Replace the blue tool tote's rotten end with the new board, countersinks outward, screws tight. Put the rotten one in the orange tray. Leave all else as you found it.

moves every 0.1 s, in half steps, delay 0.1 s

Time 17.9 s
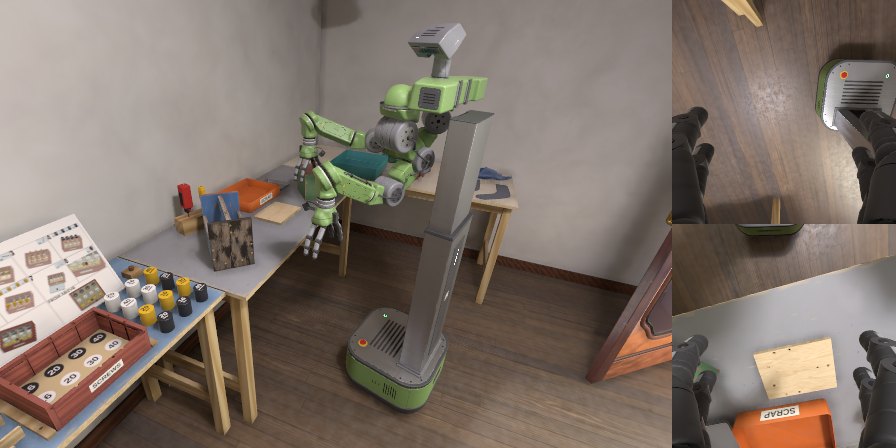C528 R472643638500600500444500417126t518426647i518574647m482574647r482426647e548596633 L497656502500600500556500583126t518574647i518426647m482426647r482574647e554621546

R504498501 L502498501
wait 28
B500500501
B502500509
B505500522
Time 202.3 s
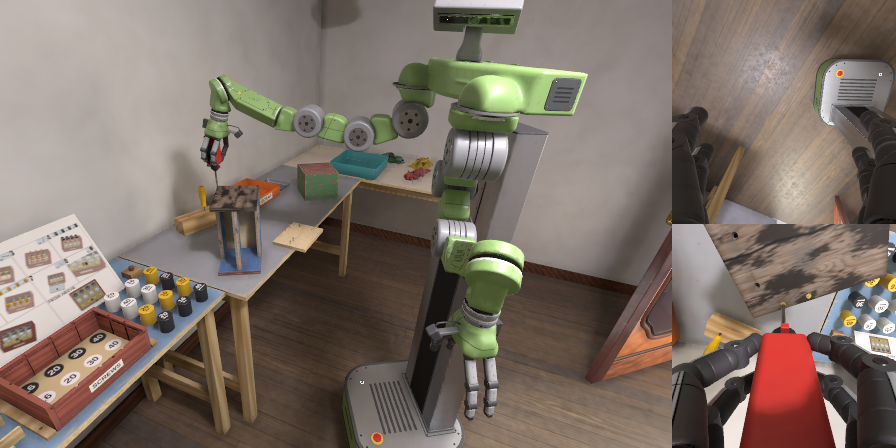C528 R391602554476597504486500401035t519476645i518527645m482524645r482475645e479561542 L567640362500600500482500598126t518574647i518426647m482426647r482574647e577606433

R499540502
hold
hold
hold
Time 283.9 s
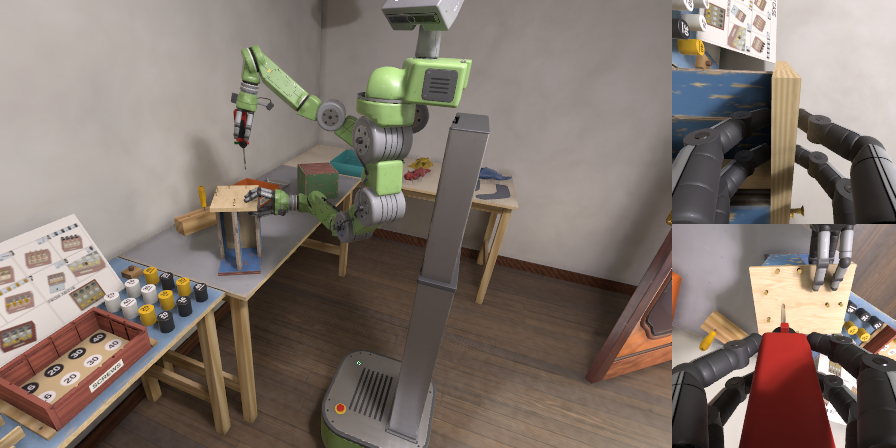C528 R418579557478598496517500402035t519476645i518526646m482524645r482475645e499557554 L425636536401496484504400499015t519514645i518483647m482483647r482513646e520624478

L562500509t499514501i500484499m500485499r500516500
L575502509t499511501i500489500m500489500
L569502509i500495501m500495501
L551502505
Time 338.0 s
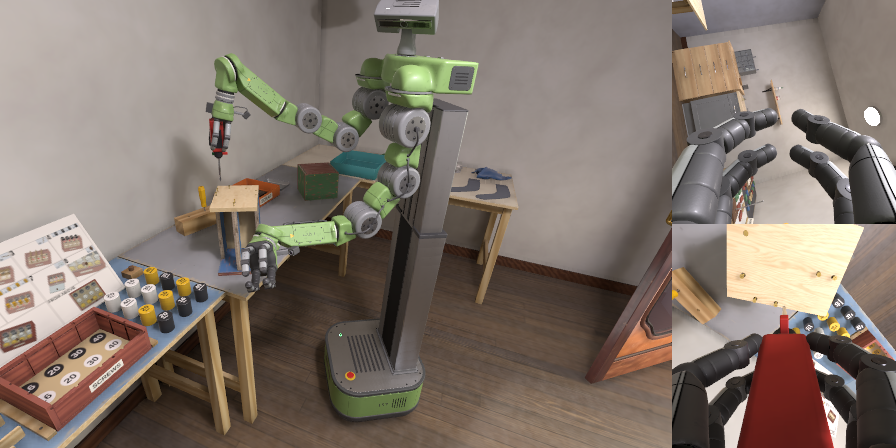C528 R400586543478597490541500409035t518476646i518526646m482526646r482475646e475565576 L463614396509479403479404519011t518514647i518486646m482486647r482514646e527625492

hold
R507496505
R505496504
hold
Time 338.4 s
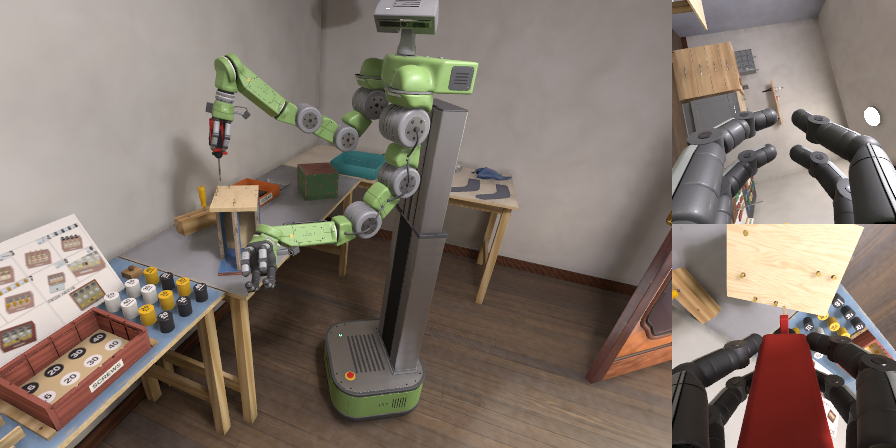C528 R400586543478597490541500409035t518476646i518526646m482526646r482475646e475565576 L464614396509479403479404519011t518514647i518486646m482486647r482514646e527625492

hold
R501500503
R492510504500502500500
R483524505501504498500
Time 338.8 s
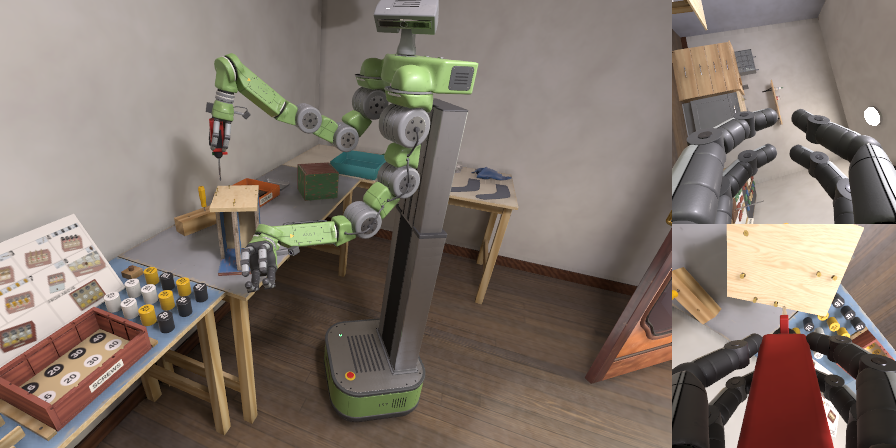C528 R400586543478597490541500409035t518476646i518526646m482526646r482475646e475565576 L463614396509479403479404519011t518514647i518486646m482486647r482514646e527625492

R473538505501504498500
R468544506e479518499
R477534505500502500500
R488518504
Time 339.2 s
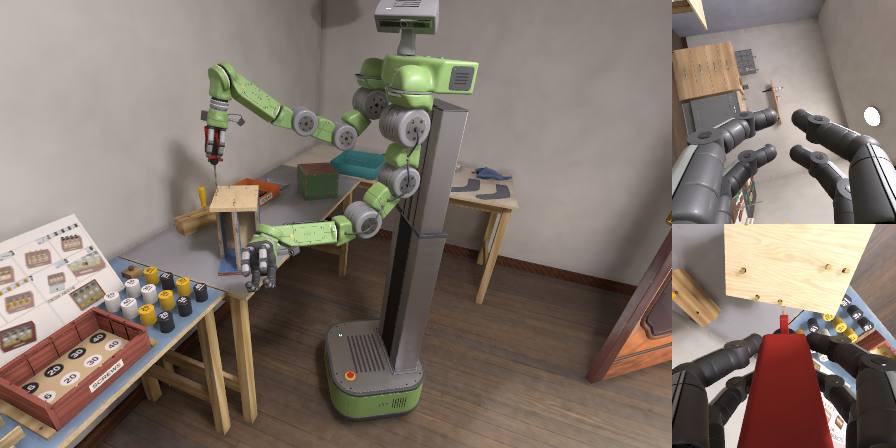C528 R394594544479597491539500408035t518476646i518526646m482526646r482475646e471568575 L463614396509479403479404519011t518514647i518486646m482486647r482514646e527625492

R497504503
hold
R506496502
hold
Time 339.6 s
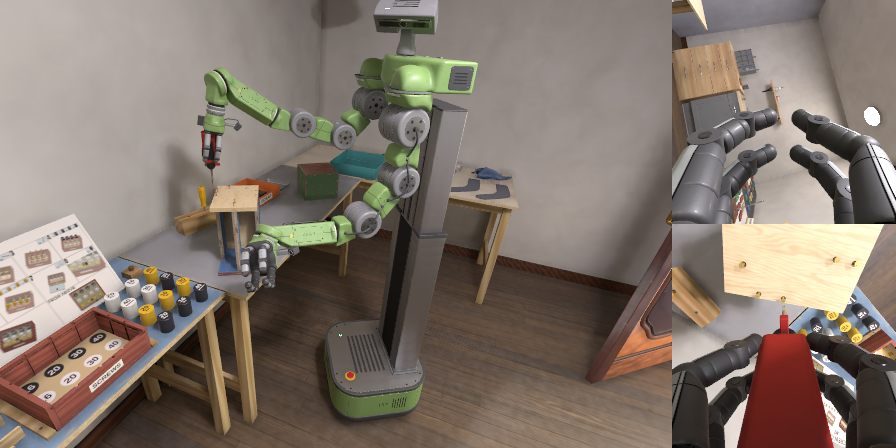C528 R392597544479597492538500408035t518476646i518526646m482526646r482475646e470569575 L463614396509479403479404519011t518514647i518486646m482486647r482514646e527625492

hold
hold
hold
R507496505
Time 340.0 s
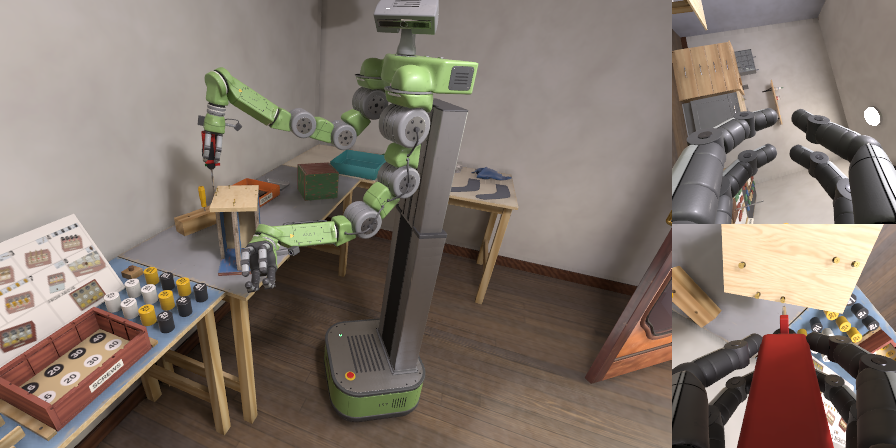C528 R392597544479597491538500408035t518476646i518526646m482526646r482475646e470569575 L463614396509479403479404519011t518514647i518486646m482486647r482514646e527625492

R512498508
R513504511
R510512508
R505518504
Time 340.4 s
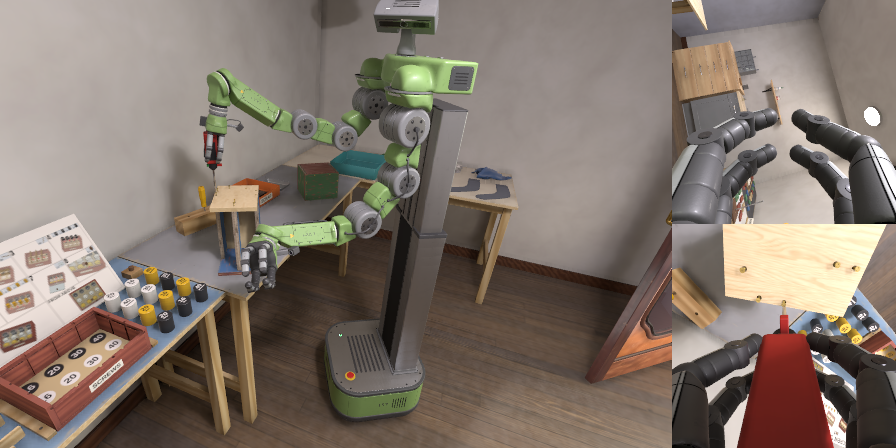C528 R393598545479597491538500408035t518476646i518526646m482526646r482475646e471571576 L463614396509479403479404519011t518514647i518486646m482486647r482514646e527625492

R503524503
R503530503
R503542503
R501548503501502496500
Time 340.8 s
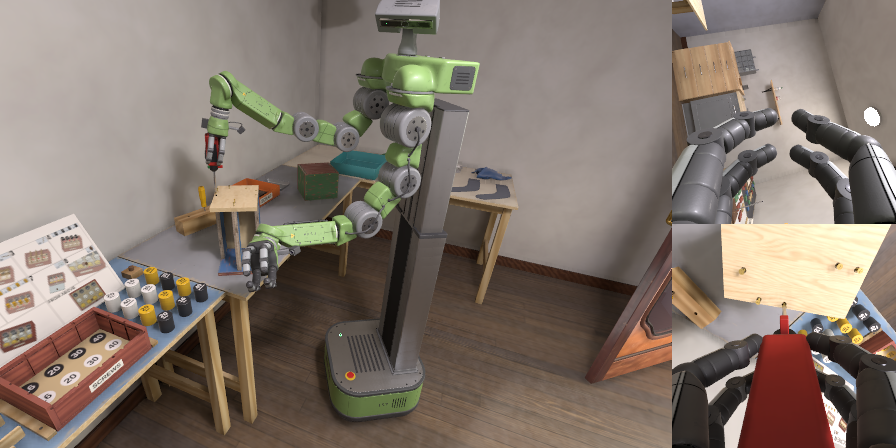C528 R394599545477597491538500408035t518476645i518526646m482526646r482476645e472573576 L464613396509479403480404519011t518514647i518486646m482486647r482514646e527625492

R499548504
hold
hold
R497548501
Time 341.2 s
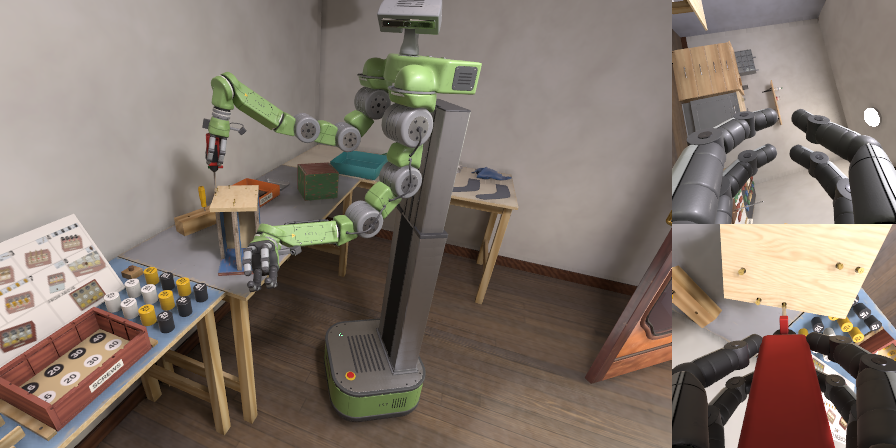C528 R394600545476597491538501407035t518476645i518526646m482526646r482476645e472575576 L464613396509479403480404519011t518514647i518486646m482486647r482514646e527625492

hold
hold
hold
R497546503
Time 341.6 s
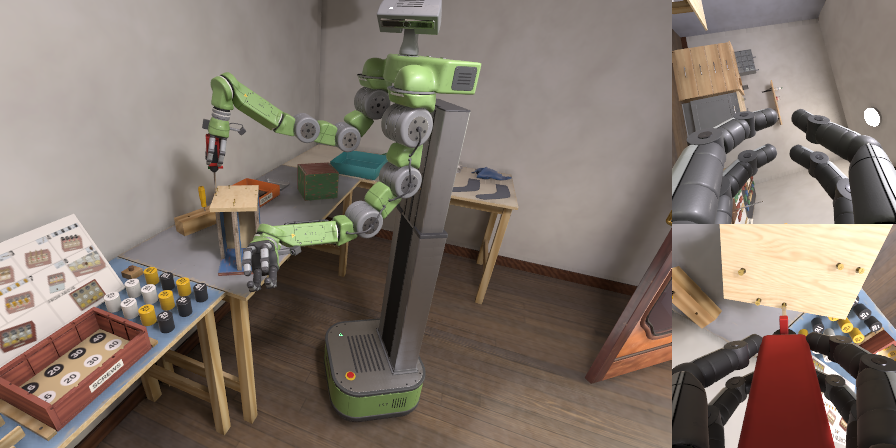C528 R394600545476597491538501407035t518476645i518526645m482526646r482476645e472575576 L464613396509479403480404519011t518514647i518486646m482486647r482514646e527625492

hold
R499546504
R499546502
R499546502
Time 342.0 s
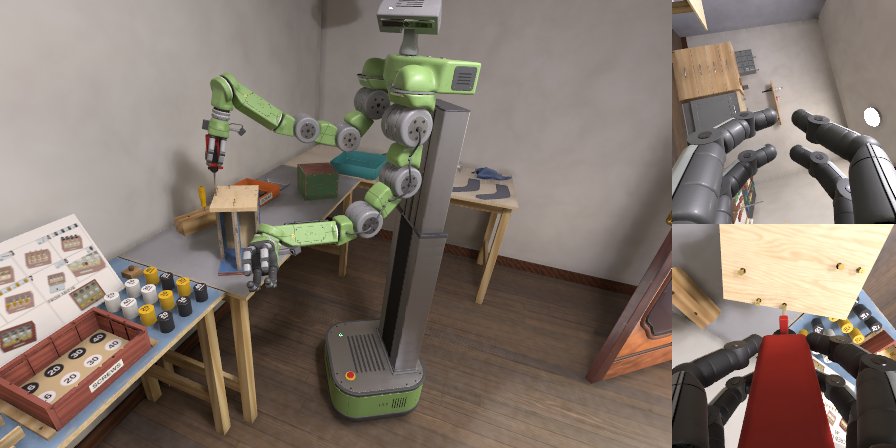C528 R394600545476597491538501407035t518476645i518526645m482526646r482476645e472575576 L464613396509479403480404519011t518514647i518486646m482486647r482514646e527625492

hold
R499546504
R497546503
R497546501
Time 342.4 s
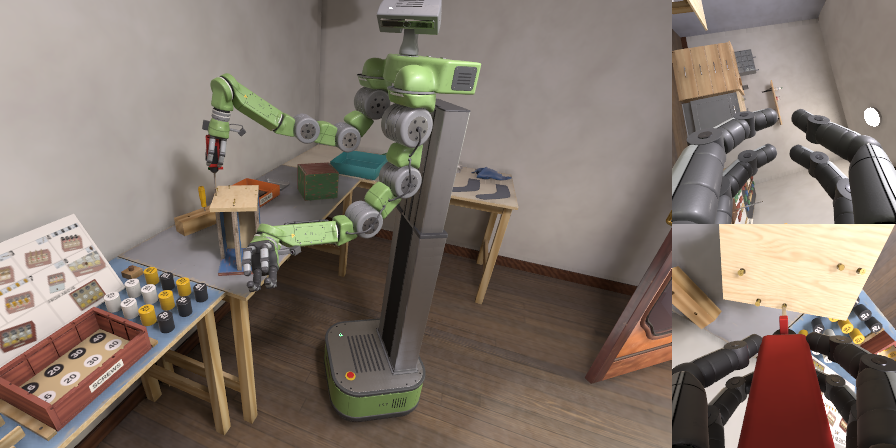C528 R394601545476597491538501408035t518476645i518526645m482526646r482476645e472575576 L464613396509479403480404519011t518514647i518486646m482486647r482514646e527625492

R499546502
R499546502
R499548504
hold
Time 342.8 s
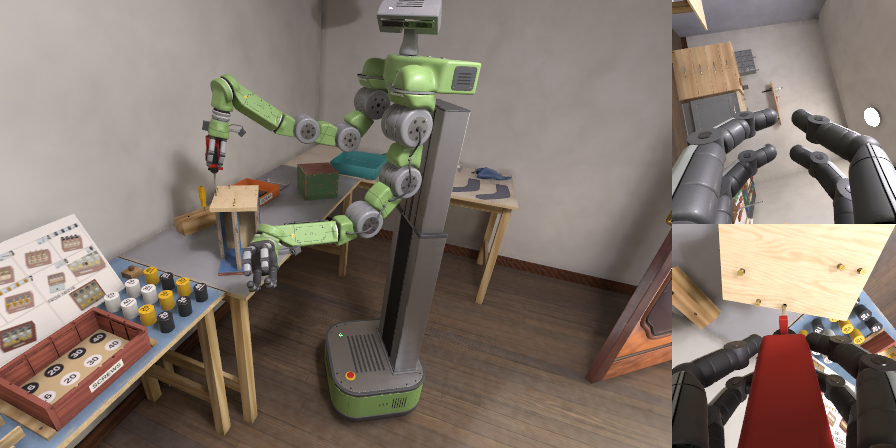C528 R394601545476597491538501408035t518475645i518526645m482526646r482476645e472575576 L464613396509479403480404519011t518514647i518486646m482486647r482514646e527625492

hold
hold
hold
R499546502
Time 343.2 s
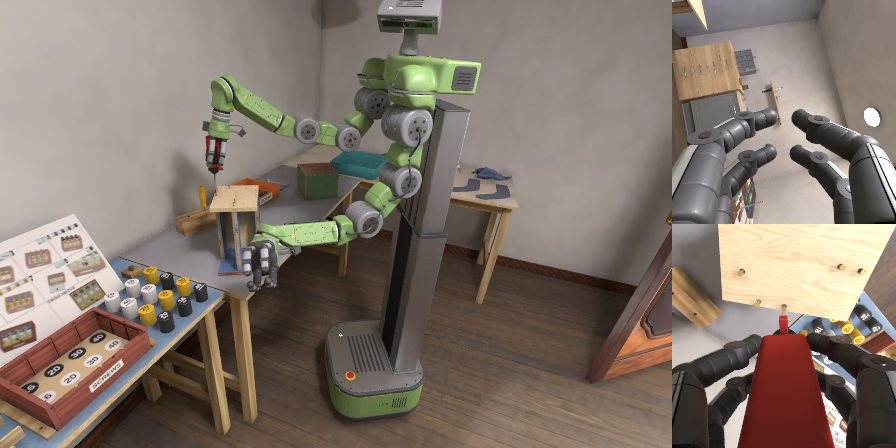C528 R394602545476597491538501408035t518475645i518526645m482526646r482476645e472576576 L464613396509479403480404519011t518514647i518486646m482486647r482514646e527625492

hold
hold
hold
R499544504
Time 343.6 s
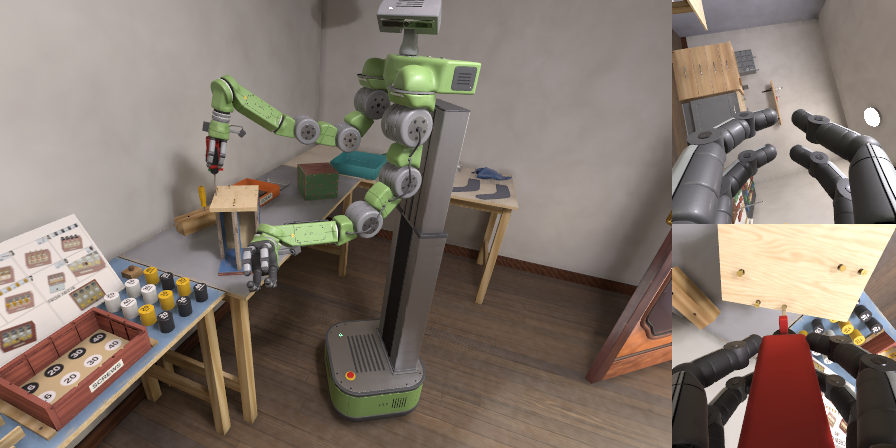C528 R394602545477597491538501408035t518475645i518526645m482526646r482476645e472576576 L464613396509479403480404519011t518514647i518486646m482486647r482514646e527625492

R499544504
hold
R499544502
hold
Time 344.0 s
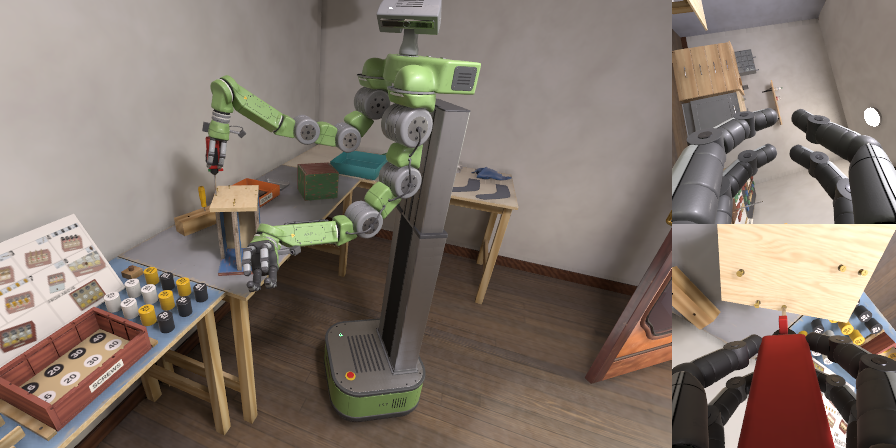C528 R394602545477597491539501408035t518475645i518525645m482526646r482476645e472576576 L464613396509479403480404519011t518514647i518486646m482486647r482514646e527625492

R499544504
hold
hold
hold
R499522504
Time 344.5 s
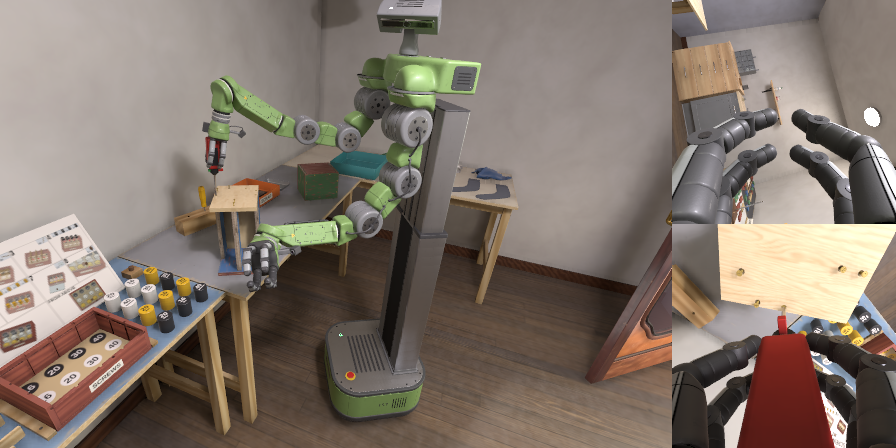C528 R394602545477597491540501408035t517475645i518525645m482526646r482477645e472576576 L464613396509479403480404519011t518514647i518486646m482486647r482514646e527625492

R499500504
R499480502
R502462505 L501498503
R502450520500504500500
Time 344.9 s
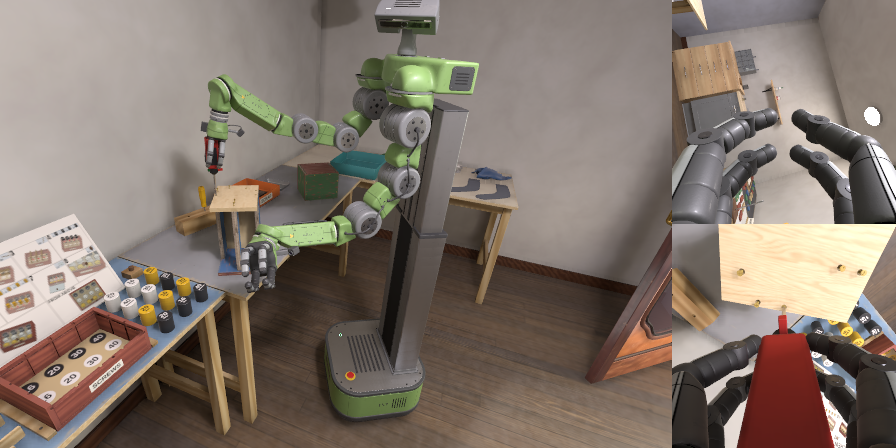C528 R393602545479597492539500408035t518475645i518525645m482526646r482476645e471574576 L463614396509479403479404519011t518514647i518486646m482486647r482514646e527625492

R501454534502506501500
R495474543502510501500
R490490541503510499500
R489510530503508499500
